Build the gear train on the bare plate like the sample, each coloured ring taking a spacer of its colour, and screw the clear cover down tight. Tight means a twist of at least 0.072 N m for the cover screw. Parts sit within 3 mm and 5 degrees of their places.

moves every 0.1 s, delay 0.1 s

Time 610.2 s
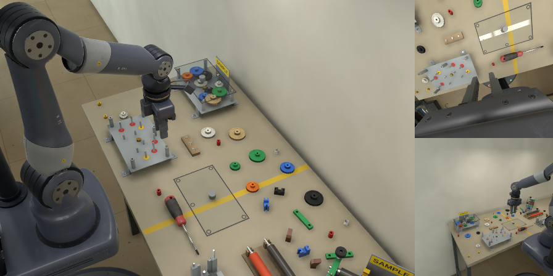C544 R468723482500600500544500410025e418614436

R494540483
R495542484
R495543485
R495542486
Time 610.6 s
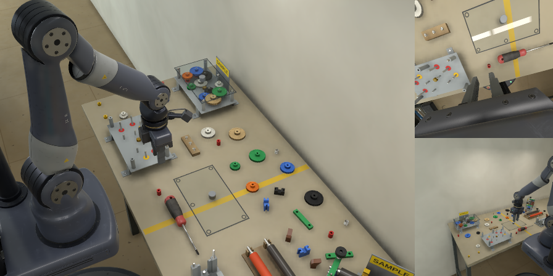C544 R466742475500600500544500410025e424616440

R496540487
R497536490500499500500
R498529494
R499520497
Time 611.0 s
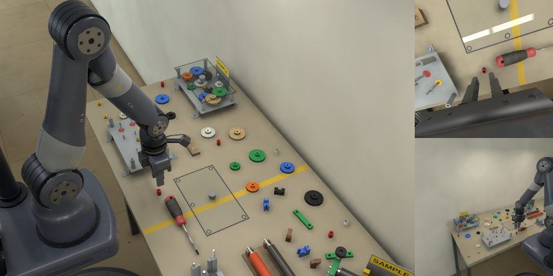C544 R464759470500600500545500410025e437621450

R499512498
R499505499
hold
hold
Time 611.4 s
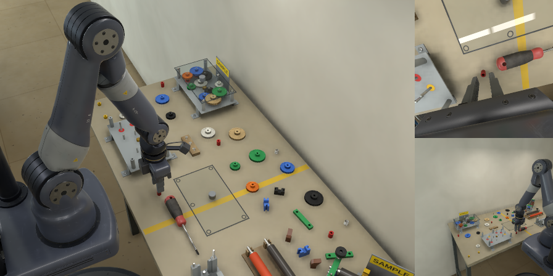C544 R464763470500600500545500411025e443624454

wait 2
R500506500
R500512501
R500514501
R500512499
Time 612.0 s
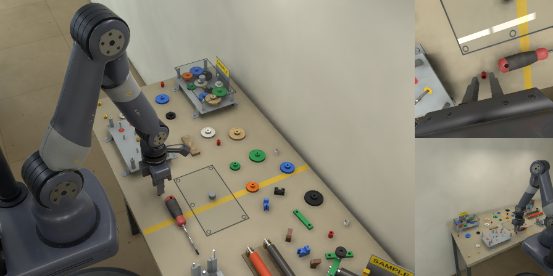C544 R464767470500600500545500410025e446626456

R500508499
R500504499
hold
hold
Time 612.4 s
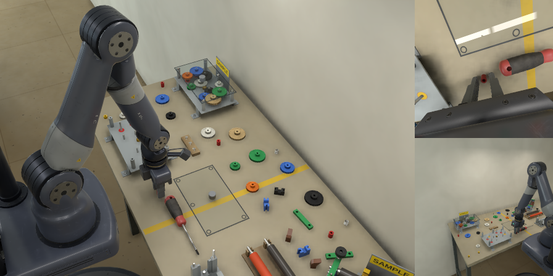C544 R464770470500600500545500411025e449629459

R499499500500500500475
hold
R500500499
hold
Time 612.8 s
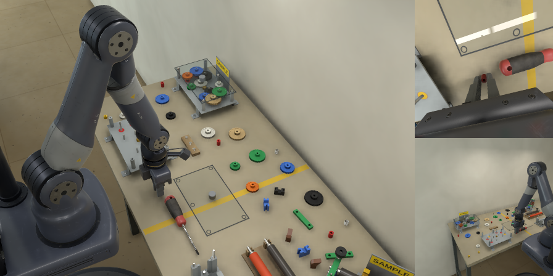C544 R464770470500600500545500410012e449629459

hold
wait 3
R500491500
R500481501
R499471506500497500500
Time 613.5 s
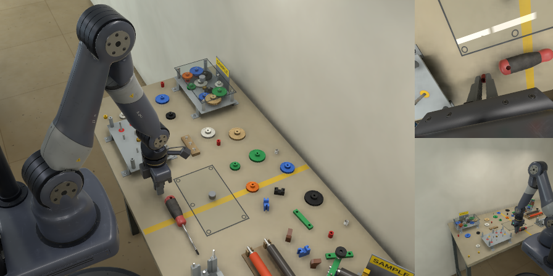C544 R464767470500600500545500410011e448628458

R497465513500494500500
R496464524500493500500
R496467533500492500500
R495473538500492500500
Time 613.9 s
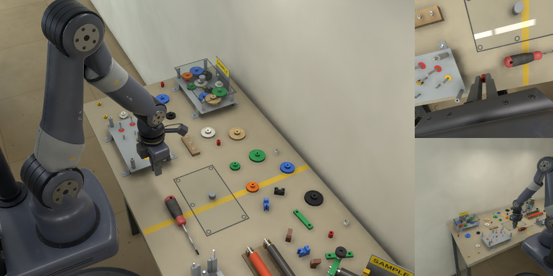C544 R463752478500600500552500415011e434620451

R495479542500493500500
R495484545500493501500
R494489545500493501500
R494495547501492500500
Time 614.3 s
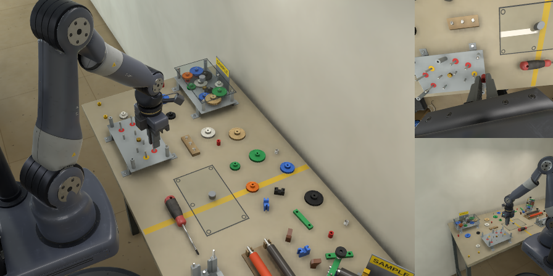C544 R460744498500600499562499421011e429619453

R494502545501492500500
R495510535501493500500
R497516523501494500500
R499516511501496500500
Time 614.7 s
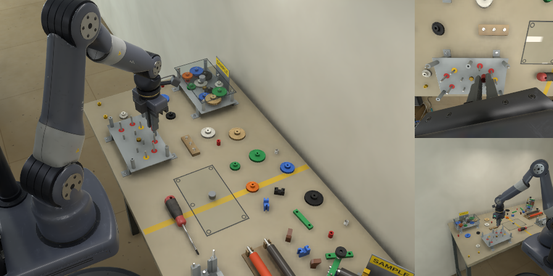C544 R458746515500600499570499429011e430624465

R500512503
R500505498500499500500
R500501498
hold
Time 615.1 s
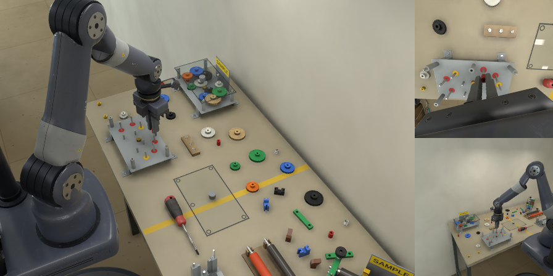C544 R458751517500600500572500431011e432627470

hold
hold
hold
R500499498
hold
hold
R500499499
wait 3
R500501500
R499503500
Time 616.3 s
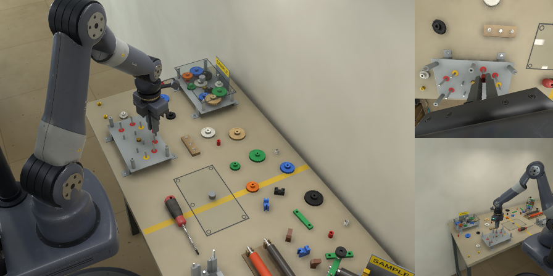C544 R458750517500600500572500431011e431627469

R499504500
R500504499
R500505499
R500505499
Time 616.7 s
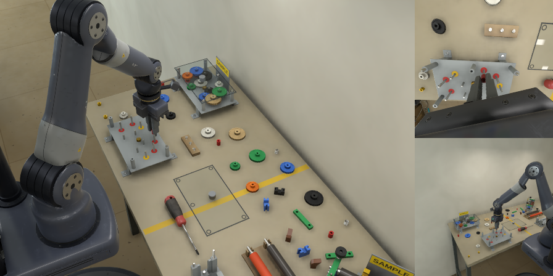C544 R457752517500600500572500431011e432627471

R500505499
R500505499
R500504499
R500504499
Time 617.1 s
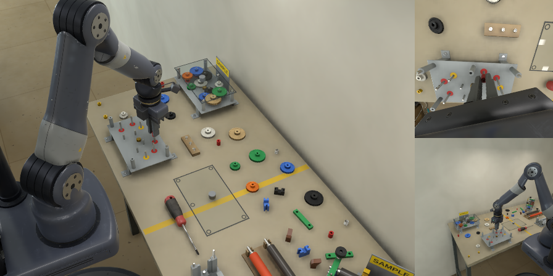C544 R457755517500600500572500431011e433629472

R500505499
R500505499
R500505499
R500504499
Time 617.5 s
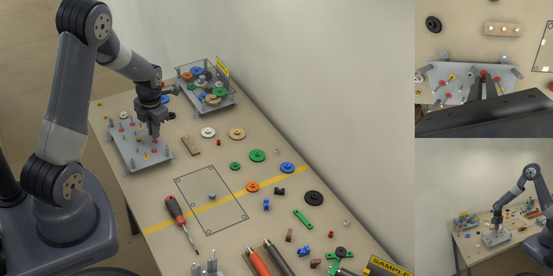C544 R457757517500600500572500431011e434630474

R500504499
R500505499
R500505499
R500505499
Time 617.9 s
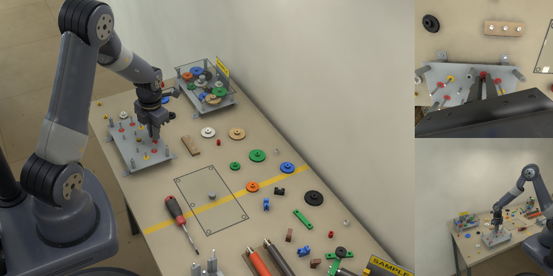C544 R457759517500600500572500431011e434631475

R500504499
R500503499
hold
hold
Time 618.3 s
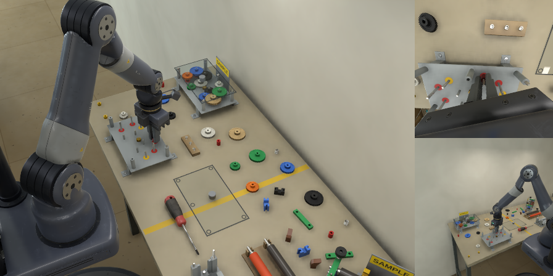C544 R457761517500600500572500431011e435632476

R500499499500500500510
hold
hold
R500499499
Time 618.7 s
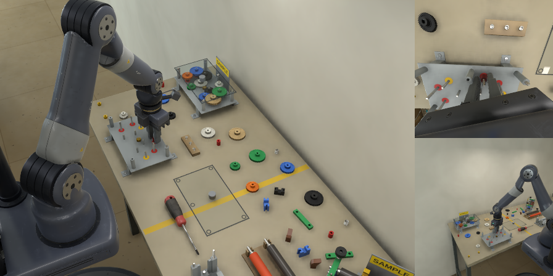C544 R457761517500600499572500431021e435632477

hold
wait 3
R500490499
R502480499
R509473499501502500500
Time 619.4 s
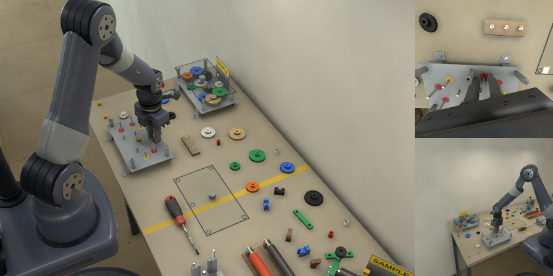C544 R457760517500600499572499431021e434631475

R520471500500505500505
R533477502500506500500
R544487504500507500500
R549496503500508500500
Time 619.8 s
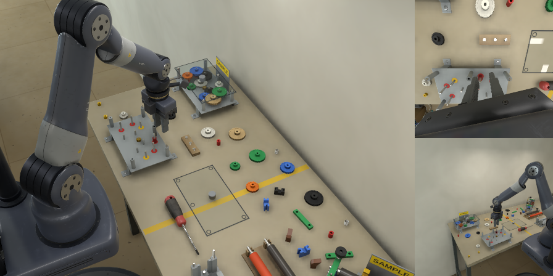C544 R466748518500600500568500427026e435628469

R550501503500508500500
R549506504500507500500
R548510504500507500500
R547514503500508499500
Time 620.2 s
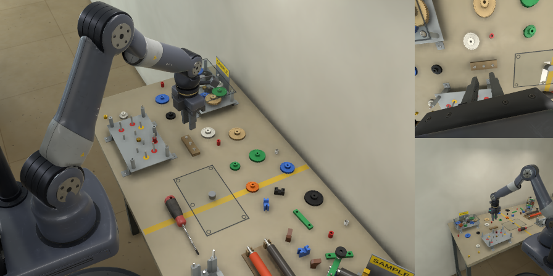C544 R488749520500600500559500419026e447634472

R544519503500508499500
R532523502500508499500
R521524501501507500500
R509518500501505500500
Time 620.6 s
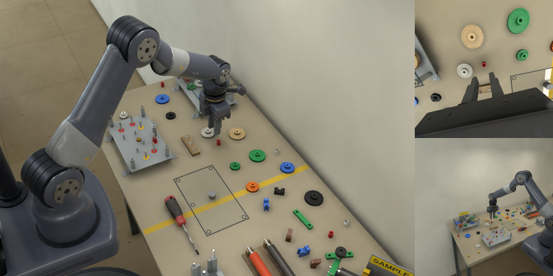C544 R507757522500600499549500413026e459645476

R502512499500503499500
R499505499
R499501499
hold
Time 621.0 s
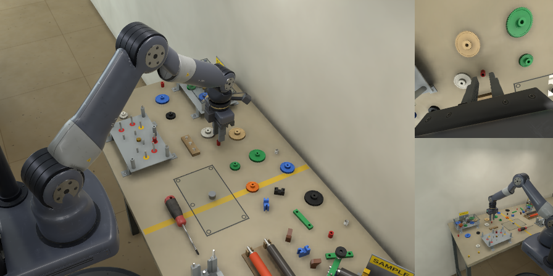C544 R509763522500600500544500410026e462649478

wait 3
R499499499
hold
hold
R499505500
R498512500
R499514500
